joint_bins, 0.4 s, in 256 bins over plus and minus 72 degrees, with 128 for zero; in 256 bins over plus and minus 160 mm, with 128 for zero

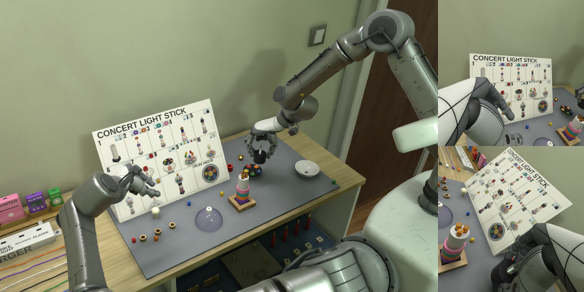R joints 132 33 -148 102 -149 0 -59, 649 -108 149, 1 1 -100, 84 55 2, 35, tips 14 24 134, 26 76 136, 6 76 135, -11 46 61. L joints 36 81 -32 91 -55 50 -172, 608 322 246, -11 -69 -71, -99 16 0, 13, tips 15 -30 134, 16 -71 135, 7 -47 80, -11 -43 71. Torso joints 645. Base. Camera -137 686 986, 64 -50 -59, -60 -80 3

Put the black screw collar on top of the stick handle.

146 108 128 132 137 127 147 50 128 128 128 127 127 127 128 128 128 128 128 128 128 128 128 128 128 128 128 31 128 128 128 128 128 128 128 128 128 128 128 128 128 128 128 128
